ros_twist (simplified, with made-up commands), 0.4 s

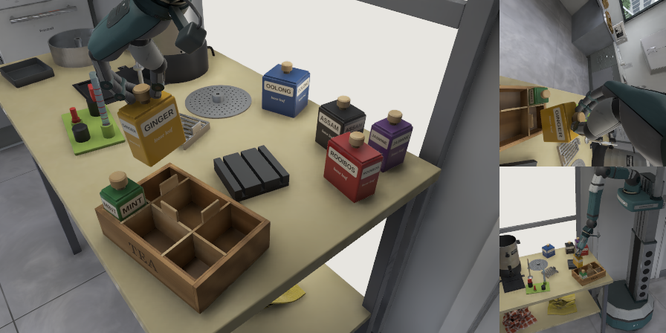R 530 251 221, 27 -24 -93, 56 83 -6, 17, tips 15 31 124, 24 63 125, 7 63 125. Camera 37 368 473, 68 -39 -62, -50 -87 -1

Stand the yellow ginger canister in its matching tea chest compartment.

twist: {linear: {x: 0.000, y: 0.001, z: -0.032}, angular: {x: 0.00, y: 0.00, z: 0.01}}
gripper: {position: 0.002}
thumb: {thumb_x: 0.000, thumb_y: -0.002, thumb_z: 0.003}
index: {index_x: 0.000, index_y: 0.000, index_z: 0.000}
middle: {middle_x: -0.002, middle_y: -0.003, middle_z: -0.002}
